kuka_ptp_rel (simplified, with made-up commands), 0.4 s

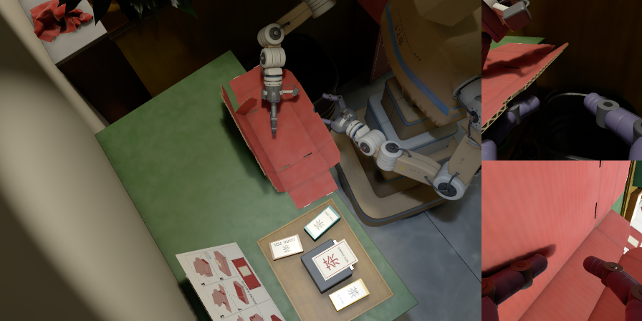R joints 44 15 -34 65 -58 -14 20, 521 -44 894, 32 74 -58, 11 59 80, 34, tips 0 -22 144, 0 29 147. L joints 13 19 -55 94 -14 -1 112, 342 -74 886, 39 -90 -17, -91 -40 5, 42, tips 0 30 146, 0 -29 147. Torso joints 539. Base. Camera 640 659 2549, 1 -36 -93, -93 33 -14

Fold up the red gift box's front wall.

R: GRIP(66.0)
R: SET_thumb({thumb_x 0.0, thumb_y -6.7, thumb_z -1.0})
L: PTP_REL {A1 5.12, A2 0.79, A3 1.30, A4 0.36, A5 -4.24, A6 -0.60, A7 2.39}
